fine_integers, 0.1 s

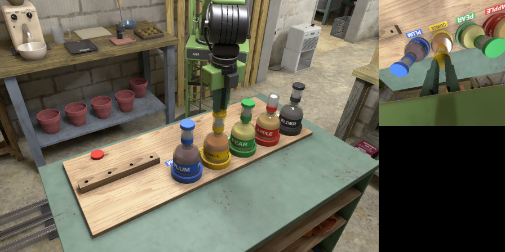R 1026 111 200, 0 0 -100, -66 75 0, 15. Base. Camera 1735 123 638, -81 -11 -58, -15 99 2
102569,11050,19956,11134,-29370,-14,1457,0,0,0

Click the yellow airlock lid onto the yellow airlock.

102569,11059,19140,11132,-29370,-18,1455,13,-13,0
